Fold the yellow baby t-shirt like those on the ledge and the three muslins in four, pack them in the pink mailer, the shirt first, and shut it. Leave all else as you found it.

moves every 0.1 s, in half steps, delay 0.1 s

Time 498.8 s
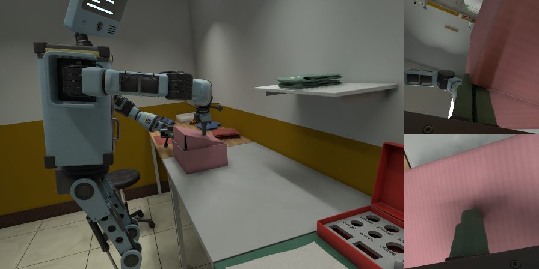C513 R496577566496596528528528408000e480510478 L453583594531500405594513531002e371542657

hold
hold
R498504499
R496508499
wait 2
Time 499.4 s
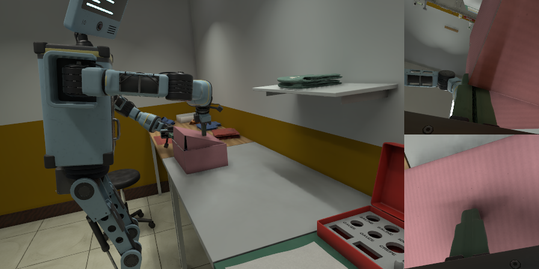C513 R496578566496596528528528408000e479510477 L453584594531500405594512531002e371542657

hold
L500500500501500498510
L498500499501500498507
hold
R498506501 L498502499
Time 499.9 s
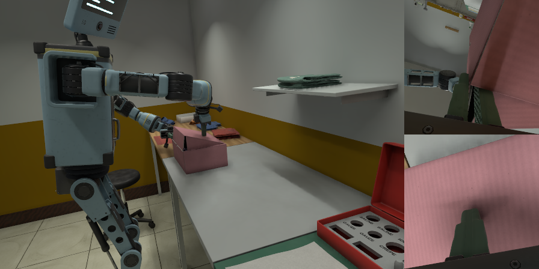C513 R495578566496596528528528408000e479510477 L452584594531500405595511531008e371542657

L496500499
R498506501
R496508501
Re501496502 L498500499
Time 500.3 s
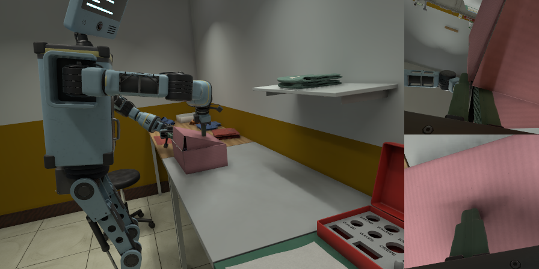C513 R495578566496596528528528408000e479510477 L452584593531500405595511531008e371542657

hold
R498506499
hold
hold
L498500508
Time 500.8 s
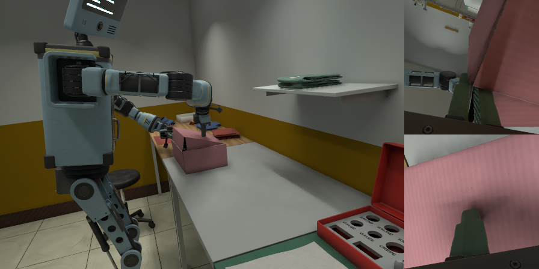C513 R495579566496596528528528408000e480509477 L452584593531500405595511531008e370542657

L494498515
L493498525
L492498529
L490498537
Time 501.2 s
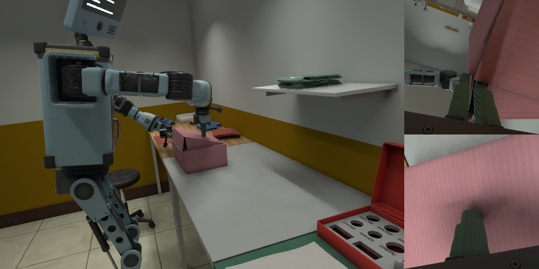C513 R495579566496596528528528408000e480509477 L450584597531500405595511531008e369541658

L486496542
L484490543
L482482543
L481476538
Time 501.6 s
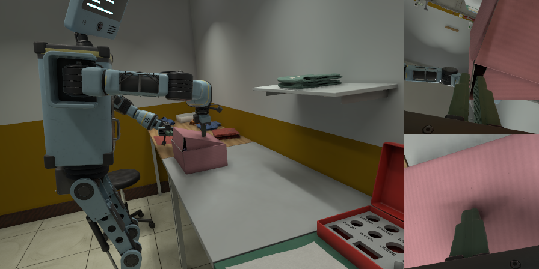C513 R495579566496596528528528408000e480509477 L447582606531500405594511531008e367538660

L480470534
L483468524e484466519
L487470517
L493476510
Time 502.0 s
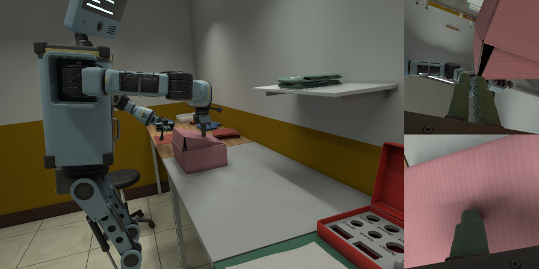C513 R495579566496596528528528408000e480509477 L443576612531500405594511531008e363532663

L496482505
L498492501
hold
hold
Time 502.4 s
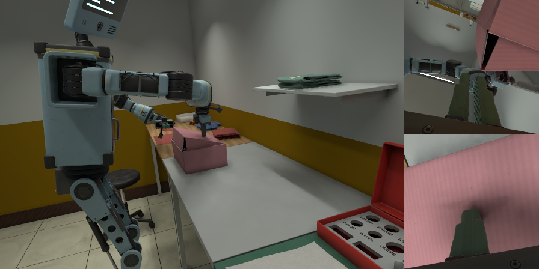C513 R495579566496596528528528408000e480509477 L442573613531500405594511531008e361529665

L500500500
R498506499
R498508499
R496510499
R496514499
R496514499
R496514499
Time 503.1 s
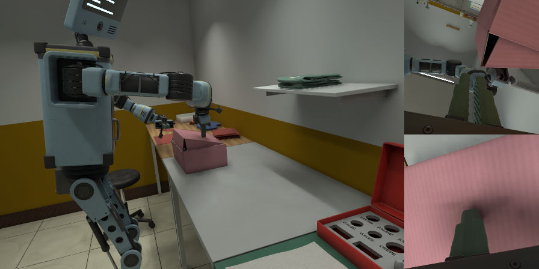C513 R495580566496596528528528408000e480510477 L442573613531499405594511531008e361529665

R496514499
R498514499
R498512499
R498510499
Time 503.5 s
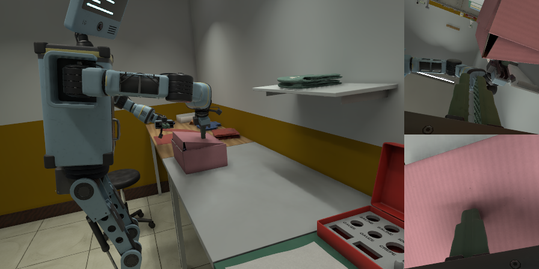C513 R494582566496596528528528408000e480511477 L442572613531499405594511531008e361529665

hold
hold
R498510499
R498512499
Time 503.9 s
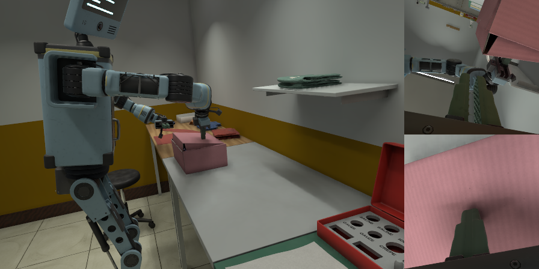C513 R494582566496596528528528408000e479511477 L442572613531500405594511531008e361529665

R498514499
R498514499
R498512499
R500510500
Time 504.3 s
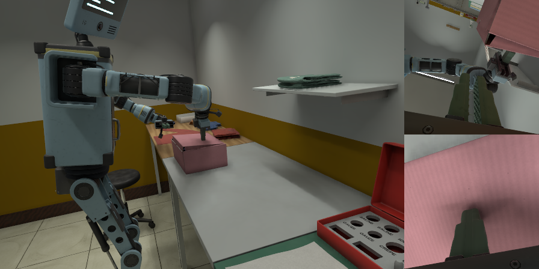C513 R494584566496596528528528408000e479512477 L442572613531499405594511531008e361529665

R500510500
R500510500
hold
hold
